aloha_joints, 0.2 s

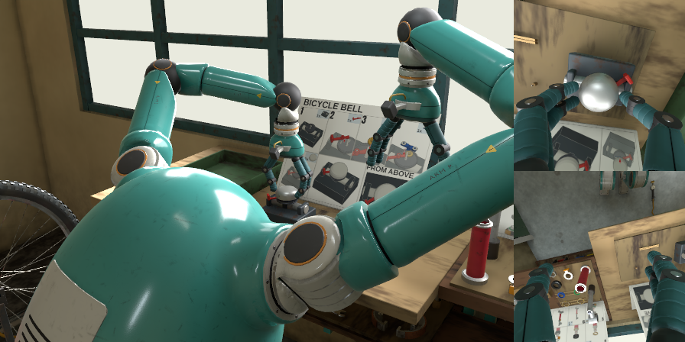R joints 159 76 -82 107 129 -106 -20, 405 -172 282, 0 0 -100, 0 100 0, 126, tips 0 -75 146, 12 74 147, -12 74 147. L joints 154 78 -112 111 -65 79 164, 485 214 103, 0 0 -100, -30 95 0, 56, tips 0 37 146, 12 -36 147, -12 -36 147. Torso joints 306. Base. Camera -365 -621 603, 63 70 -35, 74 -68 -3
[2.683, 1.364, -1.955, 1.943, -1.138, 1.379, 2.855, 0.45, 0.000, 0.037, 0.146, 0.012, -0.036, 0.147, -0.012, -0.036, 0.147, 2.768, 1.330, -1.439, 1.869, 2.259, -1.857, -0.346, 1.00, 0.000, -0.075, 0.146, 0.012, 0.074, 0.147, -0.012, 0.074, 0.147, 0.306, 0.000, 0.000, 0.000]

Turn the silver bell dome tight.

[2.682, 1.365, -1.954, 1.944, -1.139, 1.378, 2.853, 0.41, 0.000, 0.033, 0.146, 0.012, -0.032, 0.147, -0.012, -0.032, 0.147, 2.768, 1.330, -1.439, 1.869, 2.258, -1.856, -0.347, 1.00, 0.000, -0.075, 0.146, 0.012, 0.074, 0.147, -0.012, 0.074, 0.147, 0.306, 0.000, 0.000, 0.000]
